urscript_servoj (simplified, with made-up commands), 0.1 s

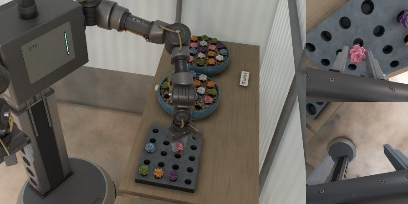R joints -29 142 36 97 -78 43 131, 482 -411 484, 0 0 -100, 0 -100 0, 110. L joints 85 22 -111 76 -67 1 127, 582 223 86, 0 0 -100, -30 -95 0, 36. Torso joints 820. Base. Camera 1128 -640 1289, -45 57 -69, 77 64 2
right: servoj([-0.4976, 2.4763, 0.6313, 1.6989, -1.3617, 0.7439, 2.2916])
right: rq_move(0)
left: servoj([1.4833, 0.3885, -1.9345, 1.3218, -1.1662, 0.0115, 2.2197])
left: rq_move(170)
set_torso([0.820])
set_base([0.000, 0.000, 0.0000])

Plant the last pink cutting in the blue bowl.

right: servoj([-0.4967, 2.4773, 0.6332, 1.7011, -1.3619, 0.7440, 2.2949])
left: servoj([1.5580, 0.5068, -1.8964, 1.5007, -1.2369, 0.0119, 2.2524])
left: rq_move(175)
